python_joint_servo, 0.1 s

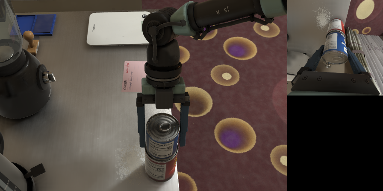R joints -7 102 119 120 119 70 58, 397 -241 152, 42 0 -91, 0 100 0, 72. Torso joints 762. Camera 735 -284 740, -62 1 -79, 3 100 -1
arm.servo_j([-0.118, 1.785, 2.086, 2.092, 2.071, 1.214, 1.016])
arm.gripper.move(0.072)
torso.move(0.762)

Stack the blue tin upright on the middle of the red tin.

arm.gripper.move(0.080)
